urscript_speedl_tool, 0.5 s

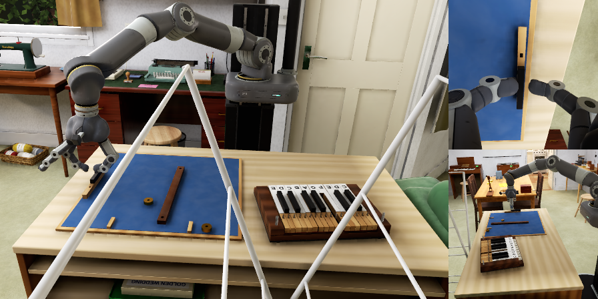R -371 508 933, -5 100 0, -100 -5 4, 13, tips 0 -19 158, 30 125 156, 0 17 160, -30 125 157. Base. Camera 570, 1 42 91, 100 -3 0

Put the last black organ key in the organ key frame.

speedl(in_tool([-0.001, -0.003, 0.038, 0.00, 0.00, 0.00]), a=5)
rq_move(233)
set_thumb([0.000, 0.000, 0.000])
set_index([0.000, 0.000, 0.000])
set_middle([0.000, 0.000, 0.000])
set_ring([0.000, 0.000, 0.000])
set_base([0.000, 0.000, 0.000])
